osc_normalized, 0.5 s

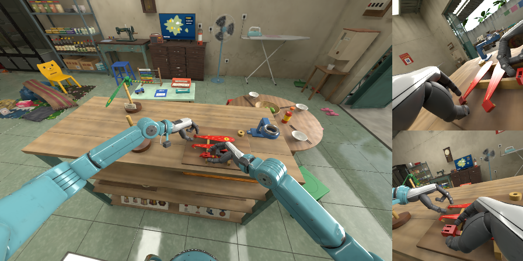R 484 4 42, -3 85 -52, 100 4 1, 16, tips 15 26 124, 16 69 125, 6 43 74. L 591 90 36, 19 -45 -87, -73 53 -43, 15, tips 15 -26 124, 15 -68 125, 6 -43 74. Base. Head 9 44. Camera 164 13 487, 71 11 -70, 15 -99 0

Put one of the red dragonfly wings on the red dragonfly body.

[-0.005, 0.008, -0.001, 0.000, 0.000, 0.000, 0.73, 0.008, 0.037, -0.004, 0.004, -0.032, -0.001, 0.000, 0.000, 0.000, 0.003, -0.003, -0.003, 0.000, 0.000, 0.000, 0.87, -0.002, -0.037, 0.003, -0.001, 0.032, 0.002, 0.000, 0.000, 0.000, 0.000, 0.000, 0.000, 0.000, 0.000]
